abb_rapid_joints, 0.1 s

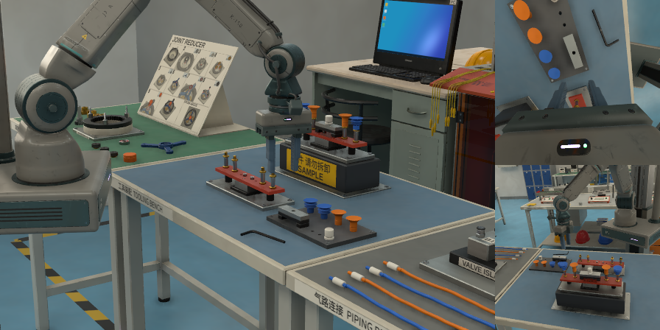R joints -21 36 -37 103 27 50 47, 560 -58 119, -1 0 -100, -97 -24 1, 42. Torso joints 505. Base. Camera 357 -1750 591, 7 96 -27, 100 -8 0
MoveAbsJ [-20.9,36.3,-36.9,103.3,27.2,50.0,47.1], vmax, fine, tool0;
g_MoveTo 41.7;
Set_torso [504.6];
Set_base [0.0,0.0,0.0];

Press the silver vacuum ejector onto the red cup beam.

MoveAbsJ [-12.2,39.9,-31.5,100.4,26.4,47.5,30.2], vmax, fine, tool0;
